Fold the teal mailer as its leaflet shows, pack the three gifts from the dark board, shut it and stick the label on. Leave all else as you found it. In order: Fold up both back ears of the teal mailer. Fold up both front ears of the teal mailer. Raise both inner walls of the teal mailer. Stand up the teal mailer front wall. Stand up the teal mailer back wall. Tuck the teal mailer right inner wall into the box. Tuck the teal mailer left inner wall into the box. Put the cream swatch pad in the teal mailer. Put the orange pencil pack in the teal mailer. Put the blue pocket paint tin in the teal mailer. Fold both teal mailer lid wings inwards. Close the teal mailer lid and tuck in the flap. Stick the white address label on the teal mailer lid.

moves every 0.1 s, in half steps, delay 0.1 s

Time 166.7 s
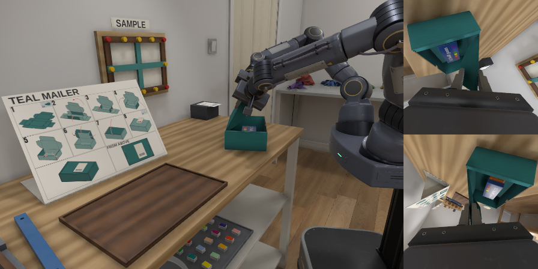C518 R540552535457559432587547486005e636491599 L535553492482559579413453515030e605488404

R522518498503502532500 L522518496507500533500
R520518498503502532500 L521520496505500531500
R520520498503502532500 L520522498505500531500
R518520498503502530500 L518522498505500531500
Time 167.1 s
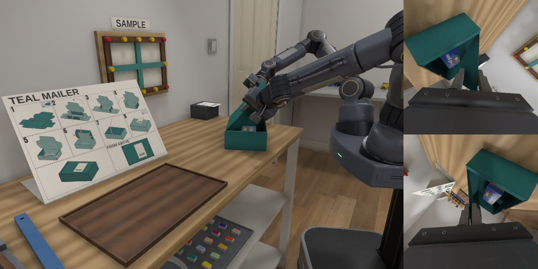C518 R545555534443550435573568489005e642496606 L539557491468549581427432513030e608494394

R516520498503502528500 L516522498505500531500
R510512499500502518500 L510512499504500519500
hold
hold
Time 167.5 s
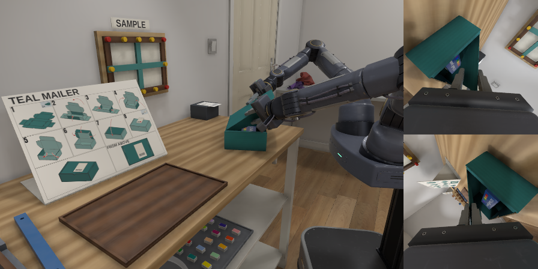C518 R548559534434540437558581491005e645506614 L542561490459539582442419510030e608508383

R500498500498500500500
hold
hold
hold
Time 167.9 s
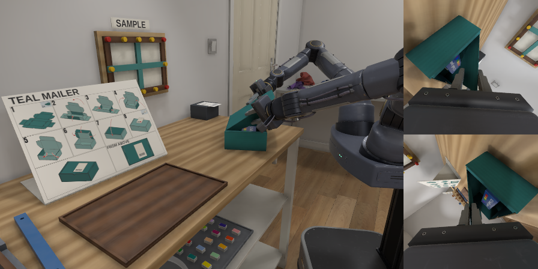C518 R548559534434541436558581491005e645506614 L542561490459539583442419510030e608508383

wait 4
L499494472500500500540
L496488443500500500540
L493482429498500500540
L494480439496500496540
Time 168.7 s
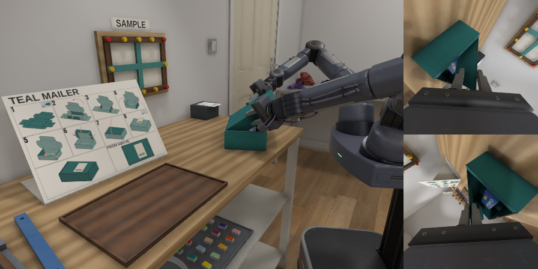C518 R548559534434540436558581491005e645506614 L541560485459539583442419510030e612508380

L495472465491498485540
L497462490482494476540e522388577
L498450518473490465534e517368614
L501440534468488457500e508396617
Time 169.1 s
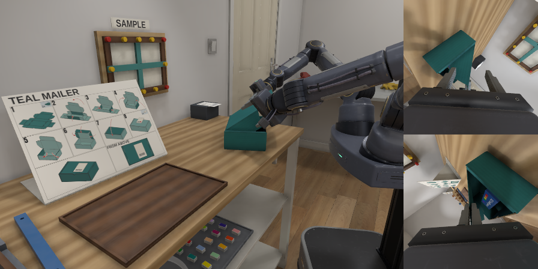C518 R548559534434541436558581491005e645506614 L540555476462549579434426514070e619494386

L502438540466486454500e494434598
L502440538466486454500
L505446549468486457500
L510458563472488461500
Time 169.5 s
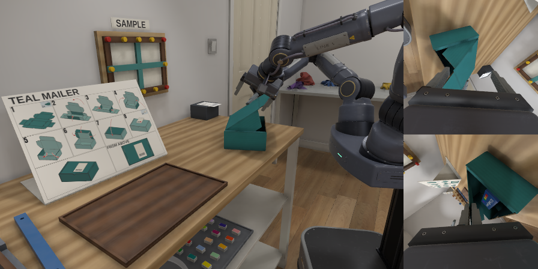C518 R548559534434540436558581491005e645506614 L540542484476576561413455522100e618478408

L518474584475490465500
L522490599481492472500
L527502611484494478500
L528508617488494483500
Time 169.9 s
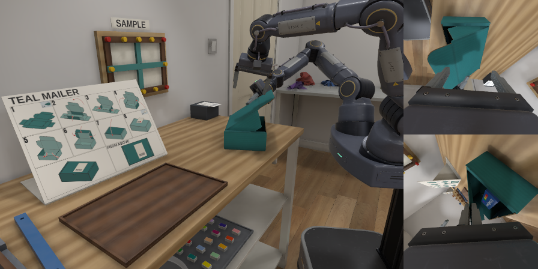C518 R548559534434540436558581491005e645506614 L542536500493590544404483521100e605479423

L530510624488496483500
L526510615488496483500
L520508578493496489500
hold
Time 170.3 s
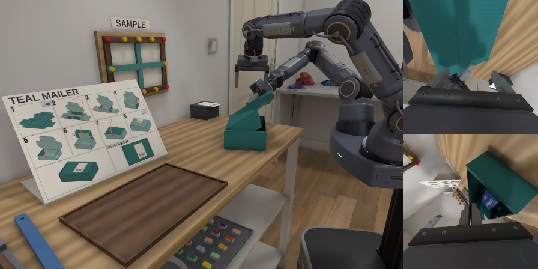C518 R548559534434540436558581491005e645506614 L548538525504594535402498518100e595484444

L502498500
hold
L502498498
hold
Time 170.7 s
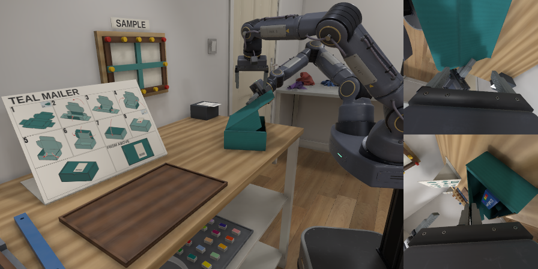C518 R548559534434540436558581491005e645506614 L549539530506594534401500517100e594485448

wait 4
L500498496
hold
hold
hold
